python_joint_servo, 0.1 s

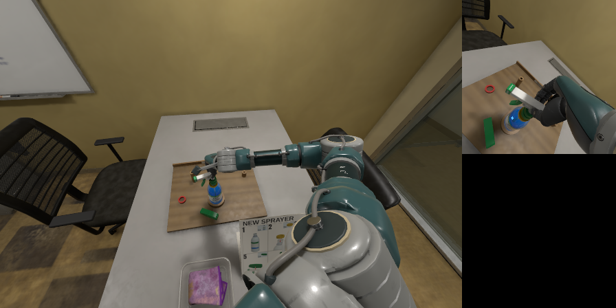R joints 40 68 -65 115 26 -57 76, 507 -260 280, 7 8 -99, 97 -23 5, 13, tips 15 32 124, 20 60 125, 4 60 125, -13 59 121, -28 56 109. Torso joints 901. Base. Head -39 47. Camera 112 -56 872, 53 -43 -73, -63 -78 0
arm.servo_j([0.693, 1.181, -1.132, 2.009, 0.459, -0.998, 1.331])
arm.gripper.move(0.013)
arm.move_thumb(0.015, 0.032, 0.124)
arm.move_index(0.020, 0.060, 0.125)
arm.move_middle(0.004, 0.060, 0.125)
arm.move_ring(-0.013, 0.059, 0.121)
arm.move_little(-0.028, 0.056, 0.109)
torso.move(0.901)
base.move(0.000, 0.000, 0.000)
head.move(-0.682, 0.818)

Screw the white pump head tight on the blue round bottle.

arm.servo_j([0.660, 1.050, -1.086, 2.005, 0.352, -1.348, 1.643])
arm.gripper.move(0.000)
arm.move_thumb(0.017, 0.063, 0.111)
arm.move_index(0.020, 0.040, 0.117)
arm.move_middle(0.005, 0.050, 0.121)
arm.move_ring(-0.011, 0.053, 0.119)
